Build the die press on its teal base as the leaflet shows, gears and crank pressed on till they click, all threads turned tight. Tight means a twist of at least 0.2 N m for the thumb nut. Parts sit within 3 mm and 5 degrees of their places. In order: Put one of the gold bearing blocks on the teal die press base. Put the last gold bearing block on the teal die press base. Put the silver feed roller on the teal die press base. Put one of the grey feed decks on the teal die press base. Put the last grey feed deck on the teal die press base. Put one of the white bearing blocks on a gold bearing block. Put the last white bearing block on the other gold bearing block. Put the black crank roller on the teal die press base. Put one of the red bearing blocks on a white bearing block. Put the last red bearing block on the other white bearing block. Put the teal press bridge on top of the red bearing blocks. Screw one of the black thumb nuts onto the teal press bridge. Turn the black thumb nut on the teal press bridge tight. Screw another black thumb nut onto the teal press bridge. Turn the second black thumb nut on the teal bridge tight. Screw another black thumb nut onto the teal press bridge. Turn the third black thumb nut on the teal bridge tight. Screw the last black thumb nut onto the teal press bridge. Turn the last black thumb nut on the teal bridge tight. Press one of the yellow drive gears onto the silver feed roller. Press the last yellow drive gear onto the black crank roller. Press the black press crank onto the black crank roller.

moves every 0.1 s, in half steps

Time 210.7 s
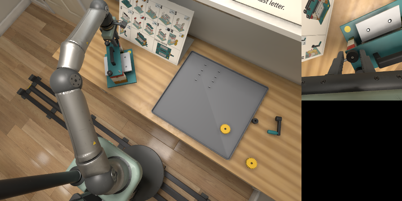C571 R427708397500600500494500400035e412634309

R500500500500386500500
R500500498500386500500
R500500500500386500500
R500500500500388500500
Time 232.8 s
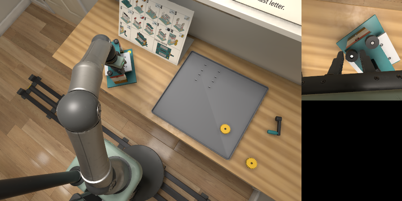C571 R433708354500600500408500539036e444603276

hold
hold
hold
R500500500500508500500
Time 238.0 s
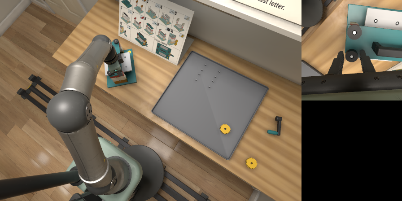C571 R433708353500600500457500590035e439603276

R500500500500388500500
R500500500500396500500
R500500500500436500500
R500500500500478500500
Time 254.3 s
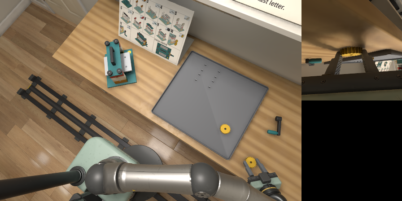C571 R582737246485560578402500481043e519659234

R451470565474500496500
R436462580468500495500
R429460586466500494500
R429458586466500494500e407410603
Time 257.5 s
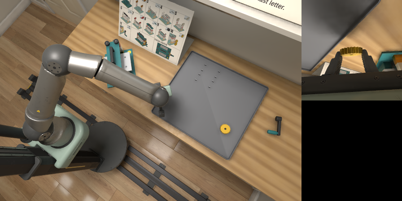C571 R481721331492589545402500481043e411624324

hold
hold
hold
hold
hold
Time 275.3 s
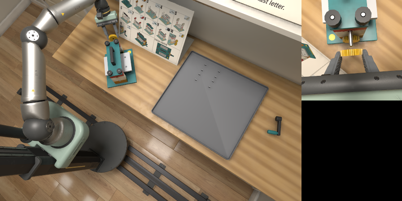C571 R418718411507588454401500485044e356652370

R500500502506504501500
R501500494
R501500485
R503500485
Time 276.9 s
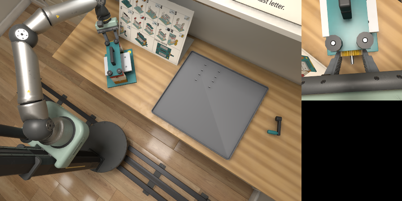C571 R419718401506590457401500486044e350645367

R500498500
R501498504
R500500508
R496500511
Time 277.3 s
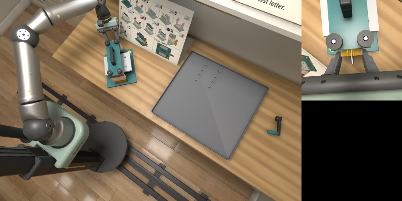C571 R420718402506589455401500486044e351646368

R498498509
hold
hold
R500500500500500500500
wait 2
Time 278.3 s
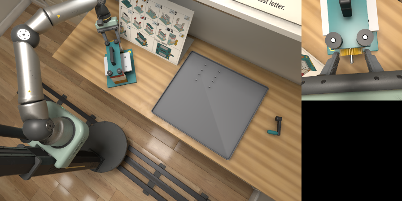C571 R419718402507589455401500486056e351646368

hold
R500496502
R497482513502500500500
R495462524
R495438530
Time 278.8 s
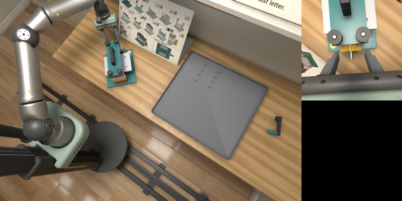C571 R419713405507589456401501486056e352645368

R498418529
R506404517502498502500
R526410496504490501500
R563442471509474502500
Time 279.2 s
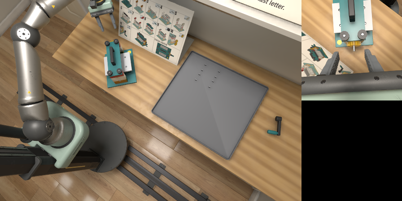C571 R421694408508590458402501482056e357639365

R593478456513462505500
R604502452516458507500e525460474
R598522453515458505500
R591548457513462505500
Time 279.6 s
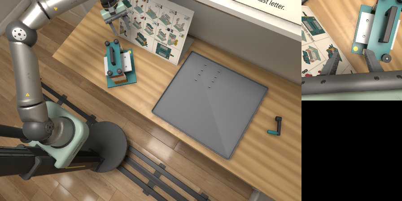C571 R442693398515595472411500454056e363630359

R581568461510466508500
R574582467510468506500
R567586468510472506500
R559582470508474506500
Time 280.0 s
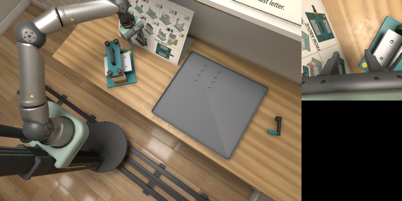C571 R459710390515597483425500433056e374631357

R550570476507478505500
R535546484505486503500
R520526489502492502500
hold
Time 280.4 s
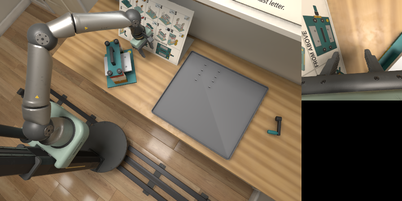C571 R467722386514598488434500425056e382634356

R502502500
R500500500
hold
B500499500
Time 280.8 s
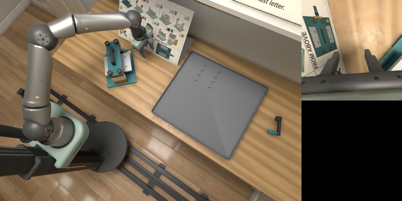C571 R468722386514598488434501425056e382634356

B500494500
B500487500
B499480499
B499473499
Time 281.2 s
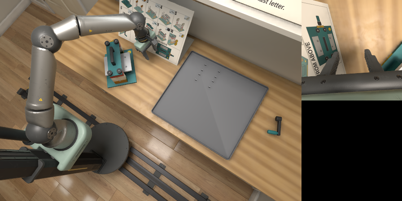C571 R473722381515598488434501425056e387634353

B500466500
B499460500
B499454499
B499449499
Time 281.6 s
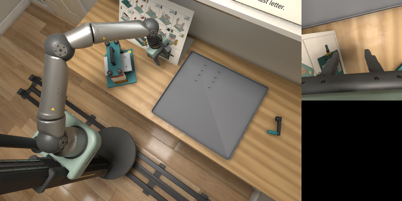C571 R489722371515598488434501425056e401634343

B498444499
B499440500
B499437500
B499434499
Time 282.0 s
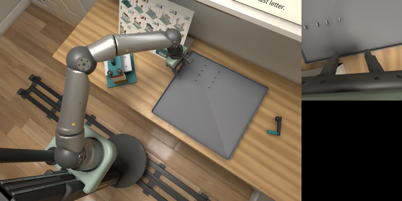C571 R512722355514598488434500425056e423634328

B499432499
B498430499
B499430499
B499431499
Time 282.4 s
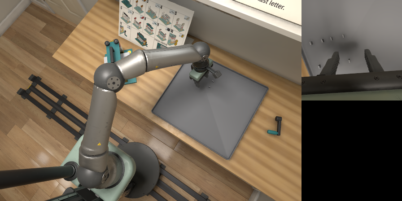C571 R538722338514598488434500425056e449634310

B499432499
B499433499
B499436499
B499440500
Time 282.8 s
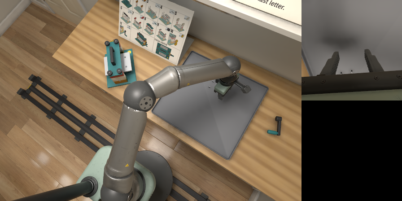C571 R563722321514598488433501425056e475634294

B499444500
B500448499
B499453499
B499460499
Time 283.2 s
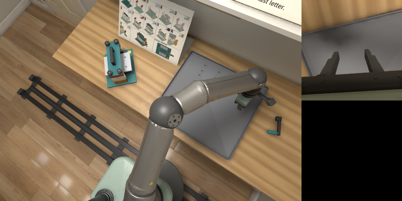C571 R582722308514598488433500425056e494634280

B500466500
B500472500
B500479500
B500486500
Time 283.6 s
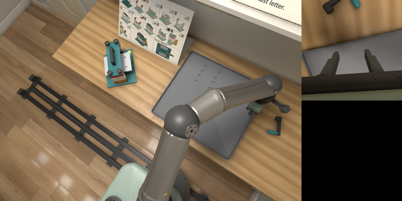C571 R591722301514598488433500425056e505634273

hold
hold
hold
hold
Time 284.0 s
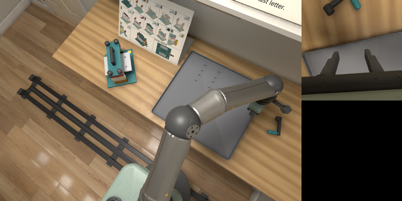C571 R591722301514598488433500425056e506634272

hold
hold
R514502497502494502500
R531506491503484505500
R558512483506470509500
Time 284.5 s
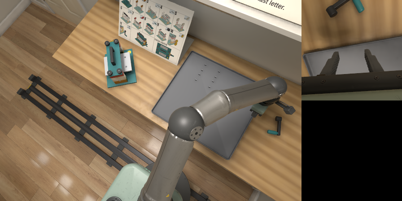C571 R595723300513599490438500422056e510634271

R577514478509458512484
R588516474508454517500
R584516474508454517500
R563512481505466511500
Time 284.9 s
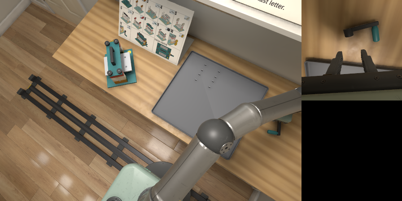C571 R613726295504600498467500405040e531642262

R539506489504480507500
R516504496503490503500
hold
hold
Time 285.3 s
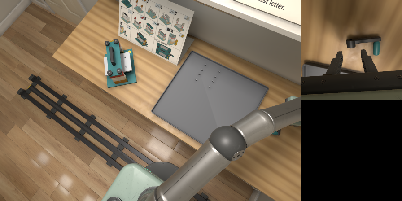C571 R618727293500600500477500403040e537646259

hold
R502514500498500500500
R500526502498498500500
R500538502
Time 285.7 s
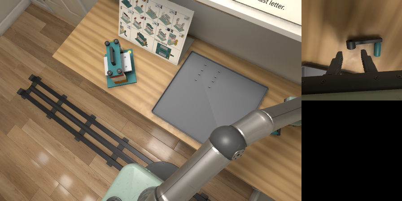C571 R618730293500600500477500403040e538648260

R500542500500498500500
R500540500
R500528500
R500514500
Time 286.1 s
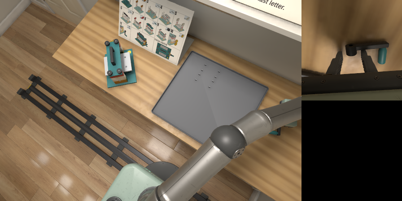C571 R618738293500600499478499402040e539651260

hold
hold
R500500500500500500471
hold
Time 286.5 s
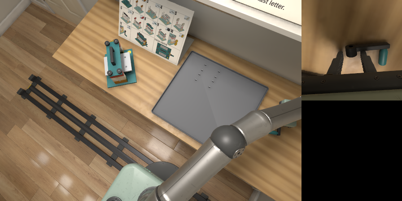C571 R618738293500600500478500402023e539651260

hold
hold
R500498500
R500488500
R500470500
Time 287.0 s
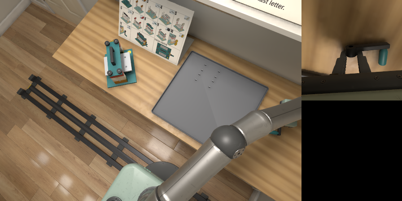C571 R618736293500600500478500402023e539651260

R498444502
R498424502
R500412500
R500414498
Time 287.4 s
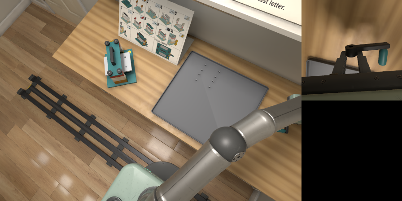C571 R618719294500600500478500402023e537644258

R500436500
R500462500
R500486500
hold
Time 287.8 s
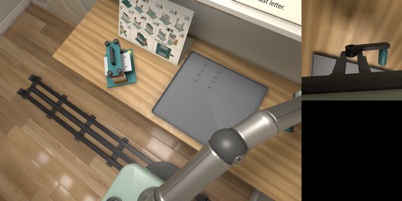C571 R618712294500600500478500402023e536641257

R500500500
hold
B500501500
B500504500
B500508500
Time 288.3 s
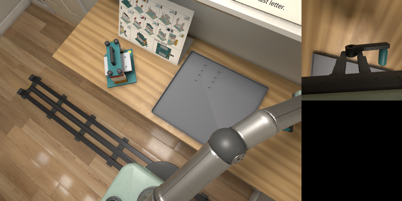C571 R617712294500600500478500402023e536641257

B500514500
B500521500
B500527500
B501532500
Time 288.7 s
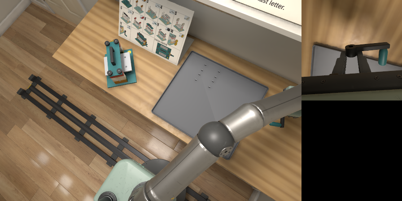C571 R609712300500600500478500402023e528641262

B501537500
B500542500
B500547500
B500552500
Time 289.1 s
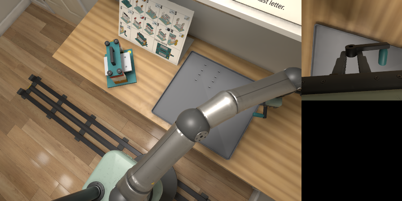C571 R592712311500600500478500402023e513641272

B501556500
B501559500
B500562499
B501565499
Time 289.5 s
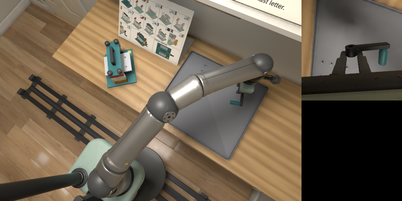C571 R570712325500600500478500402023e491641287

B501567500
B500569500
B501570500
B501571500
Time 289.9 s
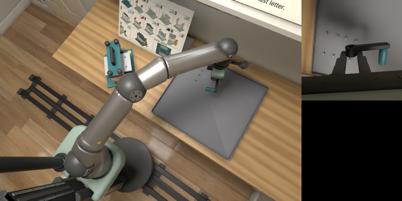C571 R544712343500600500478500402023e466641304

B500572500
B501572500
B501571500
B500569500
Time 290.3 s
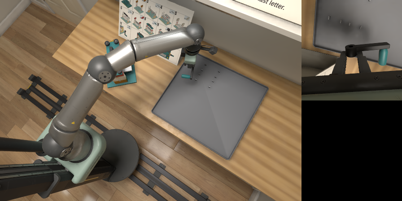C571 R518712361500600499478499402023e439641322

B501567500
B501566500
B500563500
B500560499
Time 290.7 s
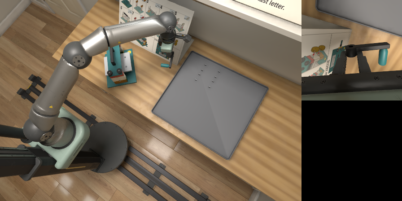C571 R494712377500600500478500402023e415641339

B501556499
B501552500
B500548500
B500543500
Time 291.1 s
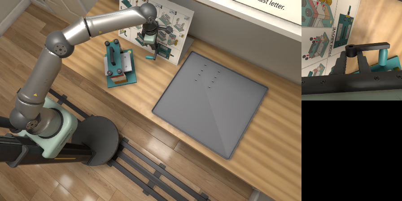C571 R475712390500600499478500402023e395641352

B500538500
R502500500 B500533500
B501528500
B501522500
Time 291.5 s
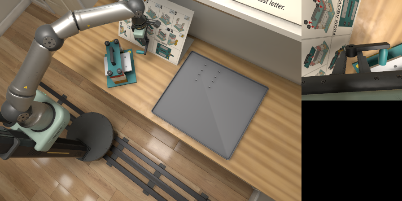C571 R464712398500600499478500402023e383641360

B499516500
B500510500
hold
hold
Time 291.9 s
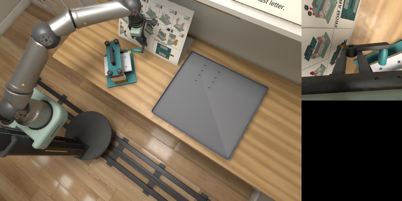C571 R461712400500600499478499402023e379641363

hold
hold
hold
hold
R488490503500506500500
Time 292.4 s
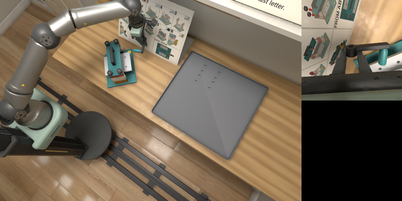C571 R461712400500600500478500402023e379641363

R475478506500516500500
R452458513500530500500
R433444520500542500500
R419432523500548500500
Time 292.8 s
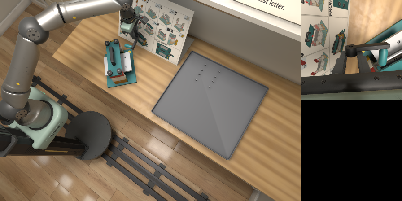C571 R451704403500600500457500410023e369632365

R411430524500554500500
R401442527498560500500
R394456528498564500500
R390478529500568500500
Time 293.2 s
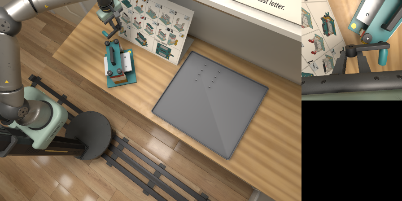C571 R429691409501600500422500438023e350619366

R390498529500570500500e408472509
R400534527498562500500
R419566523498550500500
R456592512500530500500
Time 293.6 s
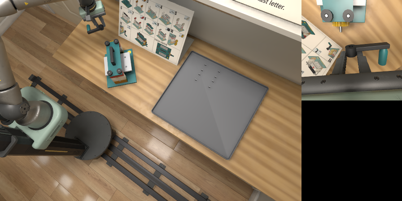C571 R407698415501600499402500480023e333616369

R491604504500512500500
R531592499
R557564497
R557534497
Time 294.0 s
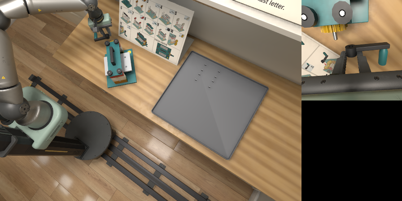C571 R412717415500600499401500485023e338624375

R540512497502500500500
R520500499
hold
hold
